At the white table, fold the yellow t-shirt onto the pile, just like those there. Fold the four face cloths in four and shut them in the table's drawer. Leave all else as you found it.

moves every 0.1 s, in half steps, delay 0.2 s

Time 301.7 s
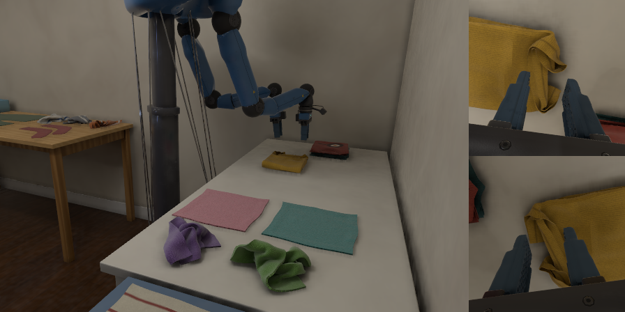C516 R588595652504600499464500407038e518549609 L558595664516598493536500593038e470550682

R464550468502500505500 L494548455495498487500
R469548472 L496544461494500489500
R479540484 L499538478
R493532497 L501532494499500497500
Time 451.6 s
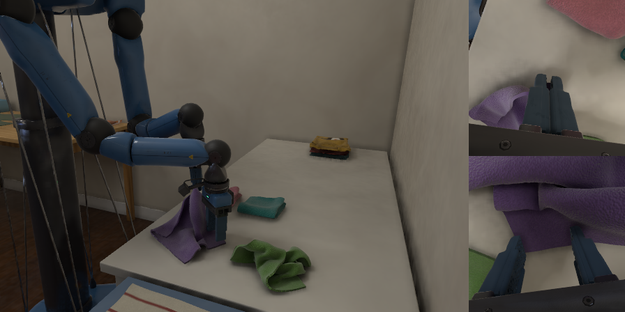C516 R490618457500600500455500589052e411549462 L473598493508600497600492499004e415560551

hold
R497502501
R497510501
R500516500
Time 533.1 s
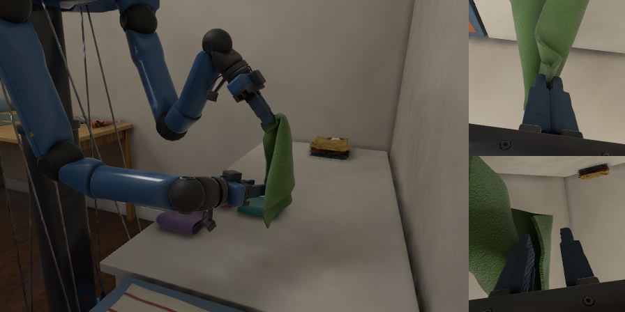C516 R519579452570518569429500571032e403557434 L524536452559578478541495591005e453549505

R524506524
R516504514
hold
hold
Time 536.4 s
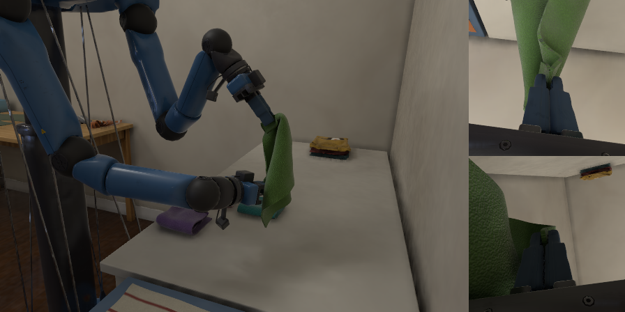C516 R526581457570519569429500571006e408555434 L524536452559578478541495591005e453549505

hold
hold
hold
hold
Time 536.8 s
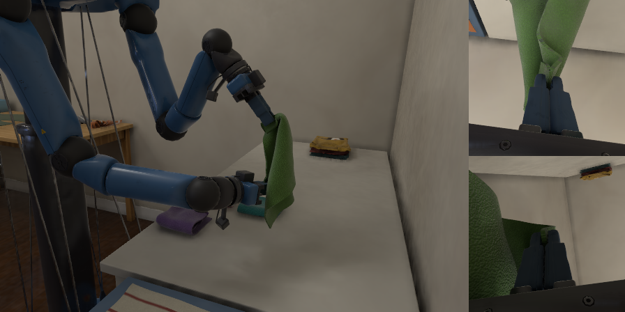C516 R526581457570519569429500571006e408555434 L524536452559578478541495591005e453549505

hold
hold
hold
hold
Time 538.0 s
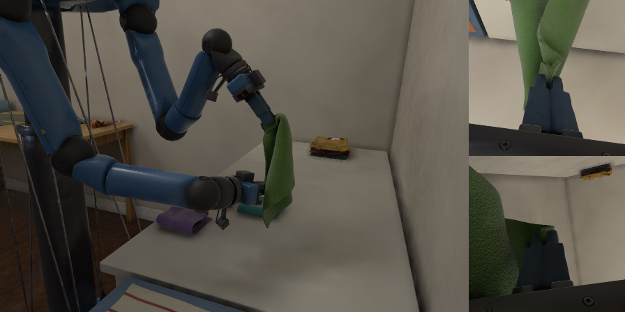C516 R526581457570519569429500571003e408555434 L524536452559578478541495591005e453549505

hold
hold
hold
hold
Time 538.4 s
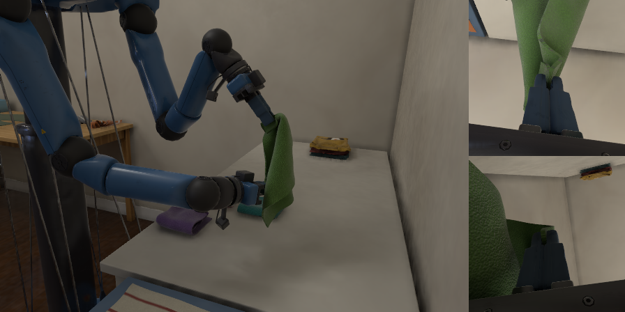C516 R526581457570519569429500571003e408555434 L524536452559578478541495591005e453549505

hold
hold
hold
hold
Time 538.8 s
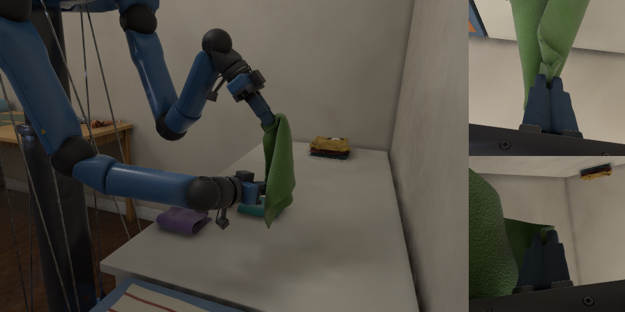C516 R526581457570519569429500571003e408555434 L524536452559578478541495591005e453549505

R494500493495500502500 L499498502494490504500
R490500484489500504500 L500498504486482507500
R489498482488500503500 L501498507484480506500
R491498482488500503500 L501500507486480507500
R491500482487502505500 L499500506486480507500
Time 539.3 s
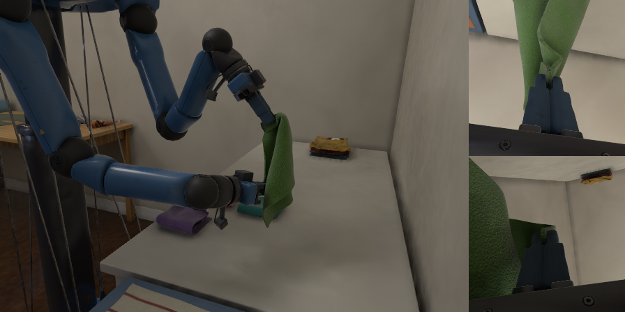C516 R524581455569523568429502571003e406556434 L524536453558578478533502594005e453549505

R489500482487502505500 L499498506485478509500
R488500483488500503500 L499498506485480509500
R490500484488500503500 L500498504486480507500
R491496482488500503500 L502500505486478507500
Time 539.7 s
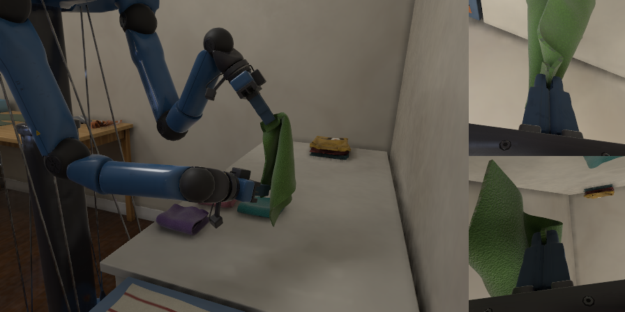C516 R522581451569532565430507571003e404557434 L524536454557579478517515598005e454549505

R491496482488498503500 L501502507485478509500
R491496482488500503500 L499504506483478508500
R488494483488500503500 L499504506486478507500
R488494483486500502500 L501502507486478507500
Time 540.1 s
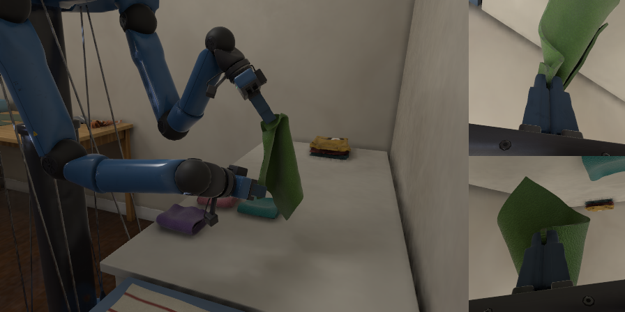C516 R520580447568540562429512570003e403557433 L524536455556580478500526597005e454549506

R489494482487500505500 L502502505485476509500
R489496482487500505500 L500502504485476509500
R491496482488500503500 L500502504486478507500
R491496482488500503500 L499502506486478507500
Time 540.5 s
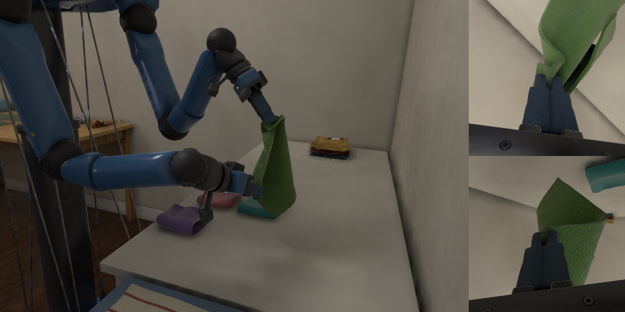C516 R517579443566548557429517568003e402557433 L524537457555581479481536591005e455549506

R489494482486500502500 L499502506485478509500
R488494483485500504500 L500504504485478509500
R490492484487500505500 L500506504486476507500
R491490485488500503500 L500508504486476507500
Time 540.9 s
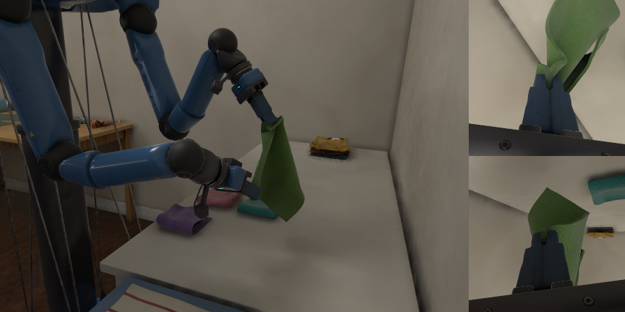C516 R515578439565555552429522566003e401558433 L524538458554582479464544582005e455549507

R491490485488500503500 L500506504486478507500
R490492484488500503500 L500506504486478507500
R490492484488500503500 L500506504486476507500
R490490484487500505500 L500508504486476507500
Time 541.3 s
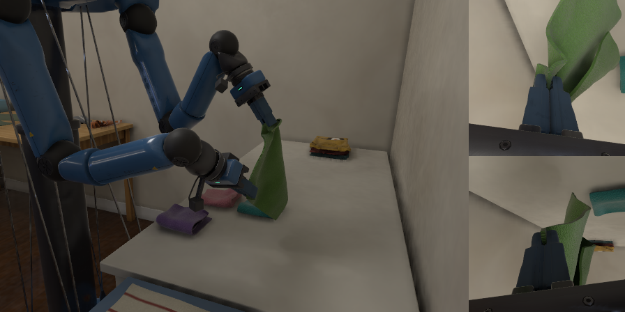C516 R513576435564562546428527564003e402558433 L525539459553582480448550569005e454550508

R490490484487500505500 L500508504486478507500
R490490484486500502500 L500506504486478507500
R490492484486500502500 L498506504485476509500
R491490487487500505500 L498510504485474509500
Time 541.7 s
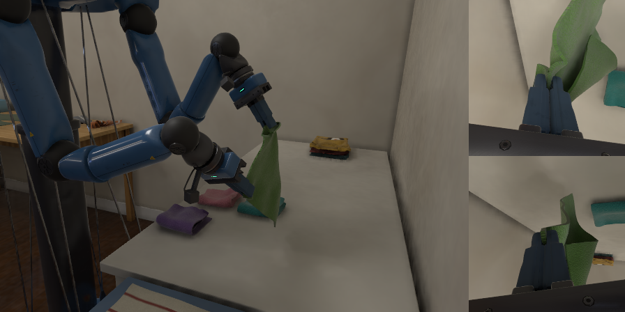C516 R511574431562568539427531561003e402558433 L525541459552583480434554553005e454550509

R491486487485500504500 L499512502485474509500
R489486486485500504500 L499512502485474509500
R489486486485500504500 L497510501486472507500
R491486485485500504500 L497510501486472507500
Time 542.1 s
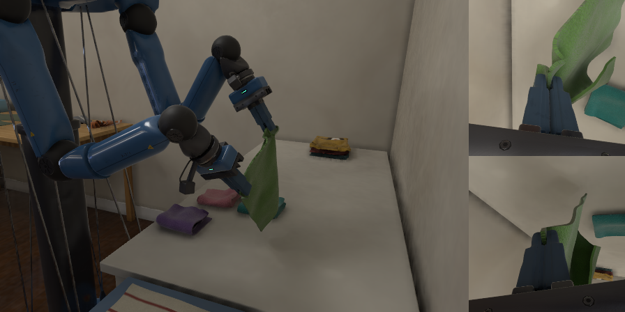C516 R508572428560574532426535558003e403557433 L525544460550584480422554532005e453551510

R491486485485500504500 L497512501485474509500
R491486487485500504500 L499512502485474509500
R491484487485500504500 L499512502485472509500
R489484486485498504500 L499512502485472509500
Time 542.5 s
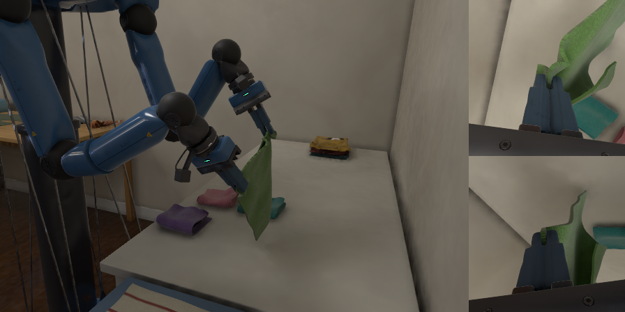C516 R506569425557579523425539554003e404557433 L524546460549585481415551509005e453552510

R491486487485498504500 L499512502485472509500
R493486490485500504500 L499512502486474507500
R494484495485500504500 L498512504486474507500
R494484499485500504500 L500514504486472507500
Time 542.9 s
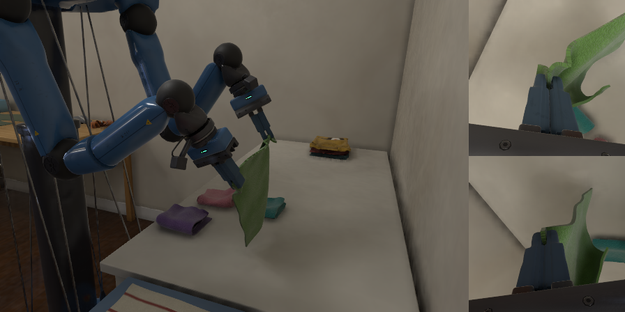C516 R504566422555583514423543548003e406556433 L524549460548586482412546485005e452552511

R496484500487500505500 L500514504488472508500
R496484498487500505500 L500514504488474508500
R496484498485500504500 L500514504486474507500
R496484500485500504500 L498514504486474507500
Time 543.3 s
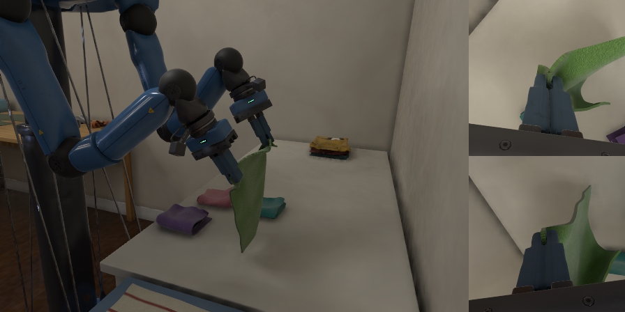C516 R503562421552585505422545544003e408555434 L524552461547587483415538463005e451553512

R494484499485500504500 L498514504486474507500
R494484499485500504500 L498512504488474508500
R496484498488500503500 L499512502488476508500
R498490499493500501500 L499506502491484505500
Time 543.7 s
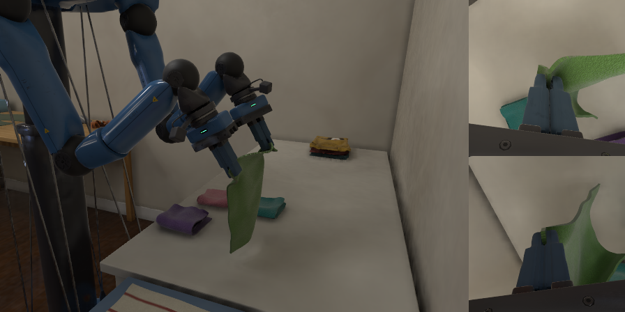C516 R502559421549587494421547538003e410555436 L524556462546587483423529443005e450554514

L499502502
hold
hold
hold
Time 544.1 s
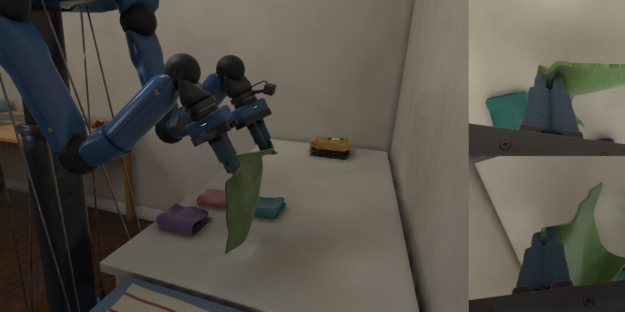C516 R502557421548587490420548536003e411554436 L524557462545588483428523435005e450554514

hold
hold
hold
hold
